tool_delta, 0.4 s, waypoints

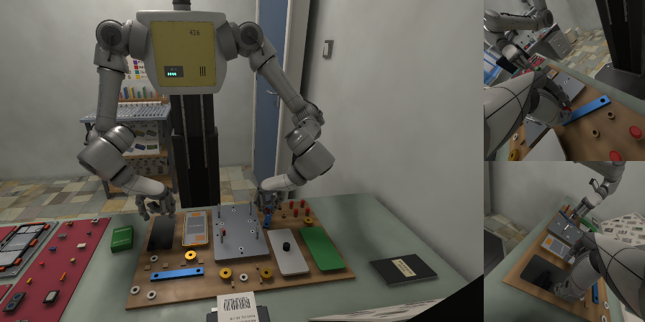R -246 464 565, 2 100 0, 100 -2 9, 33, tips 13 16 134, 16 85 136, 6 47 80, -11 43 71. L 90 484 621, -6 100 2, 99 6 -15, 5, tips 17 -40 134, 26 -61 136, 7 -61 135, -11 -45 61. Base. Camera 544, 0 45 89, 100 -1 0

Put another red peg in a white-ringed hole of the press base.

R501500500500500500499t500500500i500499499m500500500r500500500 L434463497500499504495t501486495i498506498m499506497r500499499 B500500500
